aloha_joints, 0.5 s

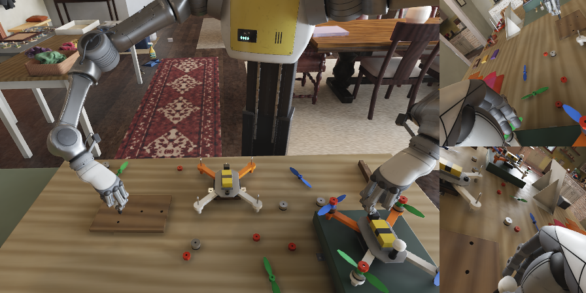R joints 51 53 -80 57 -45 51 83, 639 -292 924, 0 0 -100, 15 99 0, 17, tips 16 33 134, 26 67 135, 6 66 135, -11 44 65. L joints 61 94 -106 122 37 -9 39, 496 395 1040, 1 0 -100, -77 64 0, 31, tips 15 -27 134, 25 -74 135, 7 -74 135, -11 -44 71. Torso joints 917. Base. Camera 1029 220 1532, -74 -31 -59, -37 93 -3
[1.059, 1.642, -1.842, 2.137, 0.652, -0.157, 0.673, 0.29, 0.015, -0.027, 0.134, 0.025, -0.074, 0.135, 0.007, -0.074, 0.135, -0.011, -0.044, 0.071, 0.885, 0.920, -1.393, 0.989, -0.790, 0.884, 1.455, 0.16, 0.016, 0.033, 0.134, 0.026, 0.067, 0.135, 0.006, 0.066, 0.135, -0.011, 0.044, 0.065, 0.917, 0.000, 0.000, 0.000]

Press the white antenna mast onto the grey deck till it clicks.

[1.060, 1.641, -1.842, 2.136, 0.652, -0.158, 0.674, 0.29, 0.014, -0.027, 0.134, 0.025, -0.073, 0.135, 0.007, -0.075, 0.135, -0.011, -0.044, 0.070, 0.973, 0.968, -1.469, 1.361, -0.945, 0.816, 1.629, 0.02, 0.019, 0.063, 0.122, 0.023, 0.051, 0.130, 0.006, 0.052, 0.129, -0.011, 0.045, 0.061, 0.917, 0.000, 0.000, 0.000]
